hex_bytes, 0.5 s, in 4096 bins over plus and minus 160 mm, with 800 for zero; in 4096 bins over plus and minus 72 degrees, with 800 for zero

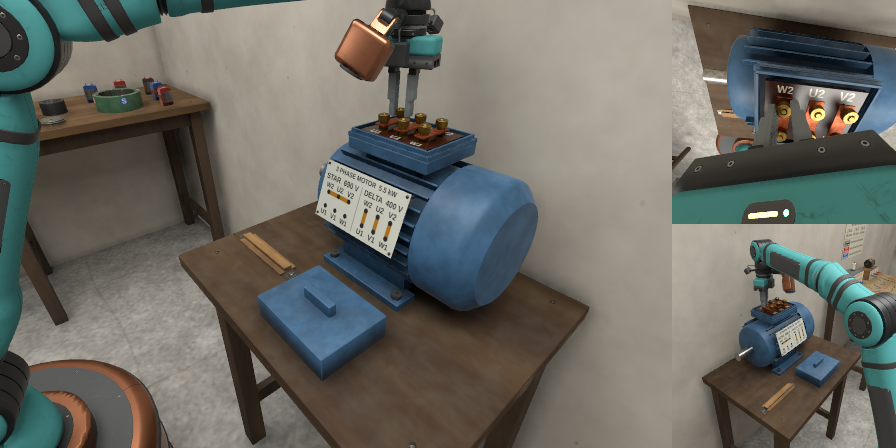R 117 178 700, 0 100 0, 87 0 -49, 19. Base. Camera 489, -1 52 86, 100 1 0

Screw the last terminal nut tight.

8057F98077FA7FD47AB13800800800
